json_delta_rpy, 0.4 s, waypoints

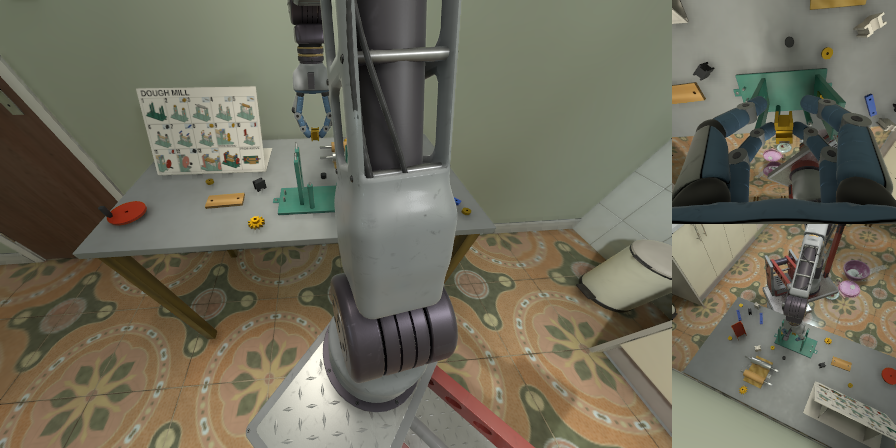R 718 -316 209, -7 8 -99, -76 -65 0, 36, tips 18 -26 147, 18 26 146, -18 16 150, -18 -16 150. Base. Head -51 47. Camera 292 128 480, 43 -53 -73, -78 -62 0

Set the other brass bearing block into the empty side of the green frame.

{"arm": {"position": {"x": 18.6, "y": 60.1, "z": -18.7}, "rotation": {"roll": 0.8, "pitch": 0.1, "yaw": 2.5}, "thumb": {"thumb_x": 0.0, "thumb_y": 0.1, "thumb_z": 0.5}, "index": {"index_x": 0.0, "index_y": 0.0, "index_z": 0.1}, "middle": {"middle_x": 0.0, "middle_y": -13.7, "middle_z": -4.5}, "ring": {"ring_x": 0.0, "ring_y": 14.3, "ring_z": -4.8}}, "head": {"pan": 0.2, "tilt": 0.0}}
